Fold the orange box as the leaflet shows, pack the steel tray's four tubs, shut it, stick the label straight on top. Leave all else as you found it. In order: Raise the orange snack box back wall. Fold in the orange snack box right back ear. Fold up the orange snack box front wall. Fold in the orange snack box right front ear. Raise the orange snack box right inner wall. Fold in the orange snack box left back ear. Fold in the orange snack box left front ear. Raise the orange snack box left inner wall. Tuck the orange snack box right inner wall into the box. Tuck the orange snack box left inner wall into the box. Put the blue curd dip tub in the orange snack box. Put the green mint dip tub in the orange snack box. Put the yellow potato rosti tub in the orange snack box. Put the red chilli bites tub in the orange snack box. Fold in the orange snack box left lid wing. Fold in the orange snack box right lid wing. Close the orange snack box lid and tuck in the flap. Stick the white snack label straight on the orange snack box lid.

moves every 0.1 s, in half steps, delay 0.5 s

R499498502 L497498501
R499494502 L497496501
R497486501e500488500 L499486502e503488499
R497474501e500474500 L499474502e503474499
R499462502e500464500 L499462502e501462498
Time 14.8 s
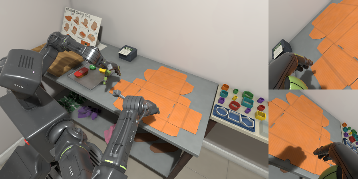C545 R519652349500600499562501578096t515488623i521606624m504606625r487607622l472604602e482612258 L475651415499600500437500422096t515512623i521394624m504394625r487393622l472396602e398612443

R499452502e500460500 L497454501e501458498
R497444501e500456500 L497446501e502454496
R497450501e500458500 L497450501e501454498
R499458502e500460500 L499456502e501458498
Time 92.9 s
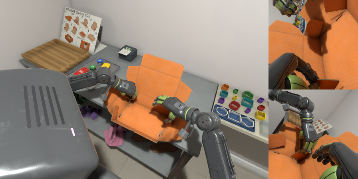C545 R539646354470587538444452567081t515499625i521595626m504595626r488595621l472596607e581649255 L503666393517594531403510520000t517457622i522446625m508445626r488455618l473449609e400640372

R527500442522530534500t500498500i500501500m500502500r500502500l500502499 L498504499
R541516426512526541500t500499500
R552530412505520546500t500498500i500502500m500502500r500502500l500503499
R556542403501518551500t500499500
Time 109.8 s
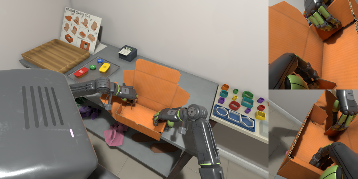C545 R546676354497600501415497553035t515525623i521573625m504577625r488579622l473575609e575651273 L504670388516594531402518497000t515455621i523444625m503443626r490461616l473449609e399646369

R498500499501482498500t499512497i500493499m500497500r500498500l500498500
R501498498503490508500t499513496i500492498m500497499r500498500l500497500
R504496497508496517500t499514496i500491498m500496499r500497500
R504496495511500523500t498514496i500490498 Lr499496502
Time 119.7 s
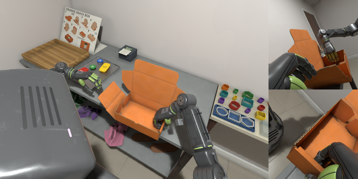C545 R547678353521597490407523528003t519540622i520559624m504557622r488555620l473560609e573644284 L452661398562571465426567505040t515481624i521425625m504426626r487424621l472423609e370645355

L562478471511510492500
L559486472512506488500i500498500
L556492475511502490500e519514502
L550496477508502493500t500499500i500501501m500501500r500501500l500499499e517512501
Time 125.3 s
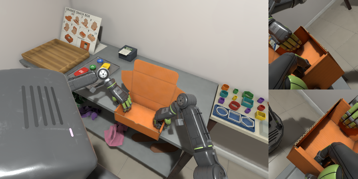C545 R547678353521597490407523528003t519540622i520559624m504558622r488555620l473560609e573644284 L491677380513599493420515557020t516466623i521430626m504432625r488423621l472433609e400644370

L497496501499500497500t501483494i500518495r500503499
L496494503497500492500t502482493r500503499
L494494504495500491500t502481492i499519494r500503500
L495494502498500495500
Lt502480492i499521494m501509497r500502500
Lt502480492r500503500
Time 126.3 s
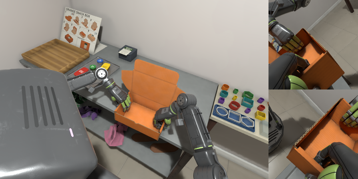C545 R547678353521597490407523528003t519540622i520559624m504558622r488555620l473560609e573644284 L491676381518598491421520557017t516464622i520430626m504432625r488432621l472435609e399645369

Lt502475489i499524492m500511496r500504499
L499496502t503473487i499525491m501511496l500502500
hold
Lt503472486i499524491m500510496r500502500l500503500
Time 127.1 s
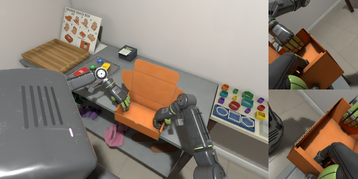C545 R547678353521597490407523528003t519540622i520559624m504557622r488555620l473560609e573644284 L491676381518598491420520557013t516462622i521433625m504435624r488436620l472435609e399645369

L509506495511500525500t503472485i498521491m500507497r500502500
L510508493512500526500e527476517
L510510493514500526500e530478516
L508516493514500526500t502470484i496520492r500502500l500501500
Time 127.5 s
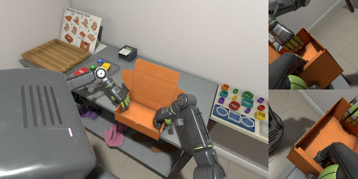C545 R547678353521597490407523528003t519540622i520558624m504557622r488555620l473560609e573644284 L490676381518598491420520557003t516458621i522439624m504440623r488439620l472439609e399645369

L505516494509502519500
hold
L501512498495500496500t502468483m500504499r500502500
L498510499492500483500
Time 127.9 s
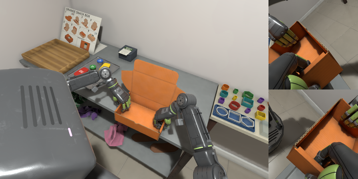C545 R547678353521597490407523528003t519540622i520559624m504557622r488555620l473560609e573644284 L490677381502600499418502557003t517459622i524440624m504442623r488441620l472441609e403641372

L496506498489502477500
L496504498488502474500r500502499
L498502499488500474500
L499498497489500477500
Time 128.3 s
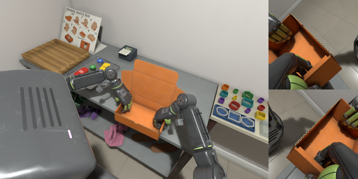C545 R547678353521597490407523528003t519540622i520559624m504557622r488555620l473560609e573644285 L491677381490599505419489557003t517461623i524441624m504443622r488443620l472442609e408638374

L501498498492502483500t502470483i496521491m501506497r501503499
hold
L504498495499500497500
hold
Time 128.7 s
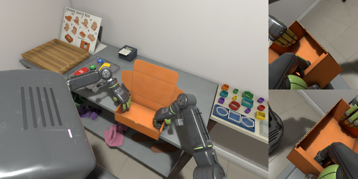C545 R547678353521597490407523528003t519540622i520559624m504557622r488555620l473560609e573644285 L491677381505600498418505558003t517460622i524441625m504442623r487444620l472442609e402642372

Lt503471484i500520491m500507496
hold
hold
R519518498497502501500 L524498505502502505500
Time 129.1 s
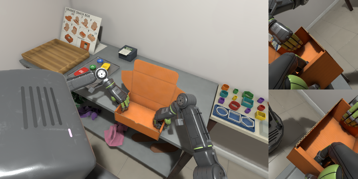C545 R547678353521597490407523528003t519540622i520559624m504557622r488555620l473560609e573644284 L490677381517598492420518557003t517459622i520440625m505441624r488443621l472442609e399645370

R535516501499504502500 L542498513505504509500
R545514503501506503500 L552498516506506511500
R545512503501506503500 L552500516507506512500t502472485i501519492r500504498
R545510503500506504500 L551500517507504512500
R540508503501506503500 L545500517506504511500
R527508499502504501500 L529500509506502507500
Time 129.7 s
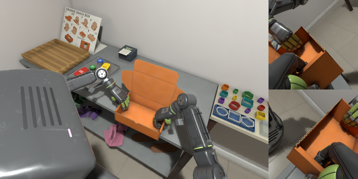C545 R548678354520597490407522528003t519540622i520559624m504557622r488555620l473560609e573644285 L491677382515599492420517558003t516459622i518440625m504441624r488443621l472442609e401644371

R512508497
hold
hold
B501503500
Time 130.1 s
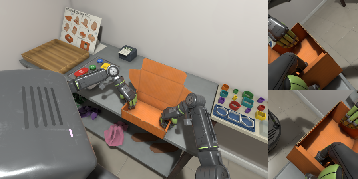C545 R556677355516598490407519532003t519540622i520559624m504558623r488555620l473560609e574643284 L501677386506600496422507562003t516459622i518440625m504442623r487444620l472442609e415641374

B503512500
B507525501
B511538502
B513548502
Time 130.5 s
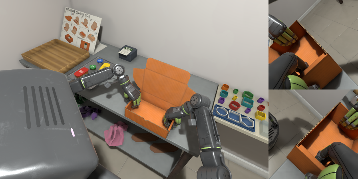C545 R559677356515598491408517534003t519541622i520560624m504558623r488556620l473560609e575642283 L505677387503600499422503563003t516459622i518441624m504442623r487444620l472442609e420640374

B515556501
B516559501
B516559502
B516557502
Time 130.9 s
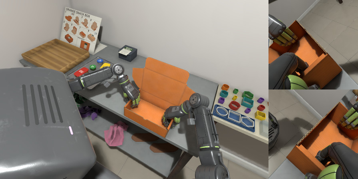C545 R557677358515599492408517534003t519541622i520560624m504558623r488556620l473560609e571642287 L502677390502600499422502563003t516459622i518440625m504441623r487444620l472442609e416640378

Lt501472485i502519492m500508496 B514552501
B512543501
Rt501530484i500480492m500496498r500498500 B509532501
B506520501
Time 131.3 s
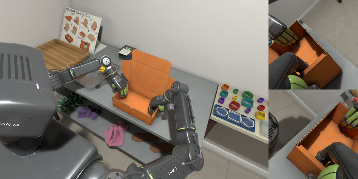C545 R538677377515598491408518534003t519541622i520560624m504558623r488556620l473560609e554642304 L483677408503600498422504562003t516459622i518440625m504441623r487443620l472442609e399640395

hold
hold
hold
hold
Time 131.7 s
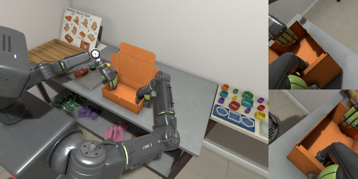C545 R523677392516598491407518534003t519541622i520560624m504558623r488556620l473560609e538642321 L468677423503600498422504562003t516459622i520440625m504442623r487444620l472442609e382640411

hold
R497498501500500500500
hold
Rt498530483i496479491
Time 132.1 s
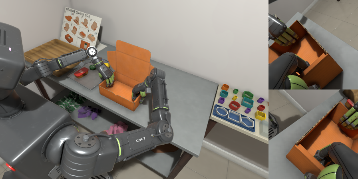C545 R517677397515598492407517533003t521541622i524560624m504558622r488555620l473560609e534642324 L462677429503600499421503562003t516459622i521440625m504442623r487443620l472442609e378640414

hold
hold
R498498499500500500500
hold
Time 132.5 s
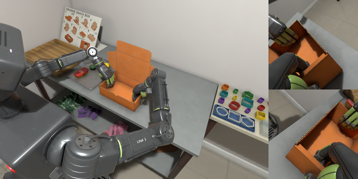C545 R518677397515599492407517534003t521541622i524560625m504558622r488555620l473560609e534642325 L463677428503600499422503562003t516459622i521440625m504442623r487443620l472442609e378640414

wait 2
Rt498519491i497487495m500498499 Lt499482493i500512496m501505498r500502499
Rt500503499i499498499m500499500r500499500 Lt500497499i500502500m500501500r500501500
Rt500498500i501502500m500502500r500502500l500502500 Lt500502500i500498500m500498500r500498500l500498500
Rt500497500i502504500m500504500r500504500l500504500 L498500499t500503500i500496500m499496500r500496500l500496500
Lr500496500l500496500
Rm500501500 L499498497t500502500m500498500l500497500
R497488501503500504500t498493501i499503501m500501501r500507501l500506500 L499488497t499507501i500497500m500497501r500495500l500492500
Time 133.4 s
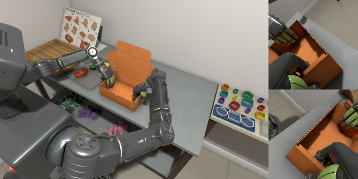C545 R518677397514599492407516534004t521540622i522560625m504558622r488555620l473560609e534643324 L463677428503600499421503562004t516460623i521440625m504442623r487443620l472442609e378640414

R493466506507502512500t496492501i498501501m500503502r500507501l500505500 L497464501501496503500t499508501i500498500r500495501
R489444508511504518500t496489501i498505500m500507502r500509501l500507500 L496440503501494503500t499511501i500495500m500494501r500492501l500492500
R490432507511504518500t497492501m500507502r500506500 L493428501501496503500
R494422499508504515500t497490501i499508500m500510501r500509500l500508500 L490418498501496503500t500511501i500492501m501491501r500491500l501492500
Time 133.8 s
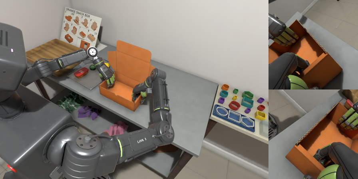C545 R518677397515599492407517534011t521537623i524564625m504562622r487559620l473564609e534643324 L463678429503600499421503562011t516463623i521436625m503438623r487439620l472438609e378640414

R495408491i500507500r500507500 L487406494
R507410475503506504500t499493500i500507500m500507500r500507500l500506500 L478408490499494497500t500509500i500492500m500491500r500492500l500492500
R535434448506524507500i500504500 L460428490497478492500
R557460425510538511500t500496500i500504501m500504500r500504500l500504500 L444448492494464489500t500506500i500494500m500494500r500494500l500494500e418494497
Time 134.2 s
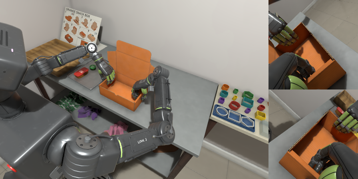C545 R516669399505600497407506536025t517527624i522567625m504566625r487567622l473571609e535642324 L462669429501600499420502560024t515472624i521432625m503433625r487432621l472429610e378637415

R567472414514544513500t500497500i500502500 L438456491493458486500t500505500i500495500m500495500r500495500
R566472416514542513500t500496500i500503500m500504500r500504500l500504500 L438456491493458486500t500507500i500493500m500493500r500493500l500494500
R567472419513542515500e522492371 L438458491493458486500
R566472420513544515500t500496500i500504500m500504500r500504500l500503500 L450466494494466489500
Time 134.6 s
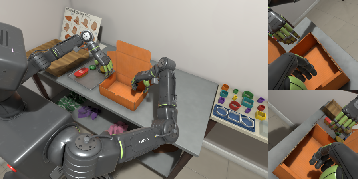C545 R517651396499600502409498541043t515518625i521576625m504576625r487576621l473578610e537637324 L459650428502600500417502556044t515483624i521424626m504424625r487423621l472420610e376629418

R565472418513544515500 L473482496496482494500
R557474425512538512500t500496500i500504500m500503500r500503500l500503500 L492494498499496497500
R546480444507530508500e491448396
R533486458506522507500
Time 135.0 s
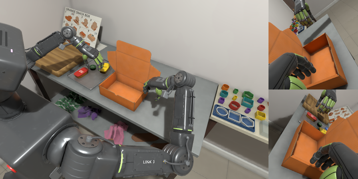C545 R530645379491599513427485566050t515514625i521579625m504580625r487580621l473583610e545639299 L446641427513599497405513527058t515489624i521416626m504416625r487416621l472413610e356629415

R526486463505518504500r500501500e486468440
R522486466505518504500e485500462
R516490474503512504500e488514479
Re494512493
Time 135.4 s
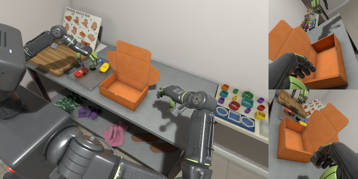C545 R543639363488596526452471583058t515510625i521583625m504583625r487584621l473586610e546633270 L441637426518598497403518515062t515491624i521415626m504414625r487414621l472412610e346628412

R500498496500502500500 L498498499
hold
hold
hold
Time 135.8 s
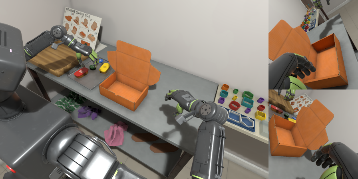C545 R549637356488594531465466587060t515509625i521584625m504584625r487585621l473587610e543626256 L441638426517598497403518515062t515491624i521415626m504414625r487414621l472412610e346628412

hold
hold
R495496496 L494496499
hold
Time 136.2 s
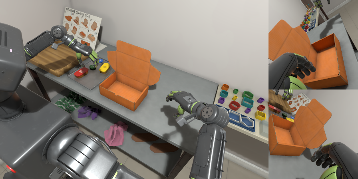C545 R550637355488594532467466588060t515509625i521584625m504584625r487585621l473587610e542629255 L441638426517598497403517515062t515491624i521415626m504414625r487414621l472412610e347628412

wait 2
Ll500499499
Lt500502500i500498500
Lt500507501i501492501m501495501r501512497l501504500
Lt500514500i502488501m501488501r501532485l504526498
